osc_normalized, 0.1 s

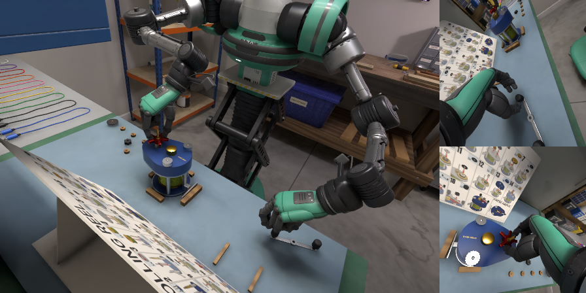R 514 -25 164, 2 -2 -100, 94 -33 3, 8, tips 19 31 124, 15 65 125, 7 44 66, -10 41 59, -21 40 53. L 485 350 70, 3 -1 -100, -33 94 -2, 32, tips 15 -23 124, 24 -70 125, 6 -70 125, -10 -40 66, -21 -39 60. Base. Camera 857 358 525, -70 -38 -60, -56 82 12

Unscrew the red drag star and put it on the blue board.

[0.010, -0.001, 0.000, 0.004, 0.000, 0.272, 1.00, -0.001, 0.008, -0.003, 0.003, -0.010, -0.002, 0.000, 0.003, -0.009, 0.000, 0.002, -0.006, 0.000, 0.000, 0.000, 0.000, 0.000, 0.000, 0.000, 0.000, 0.000, 0.33, 0.000, 0.000, 0.000, 0.000, 0.000, 0.000, 0.000, 0.000, 0.000, 0.000, 0.000, 0.000, 0.000, 0.000, 0.000, 0.000, 0.000, 0.000]
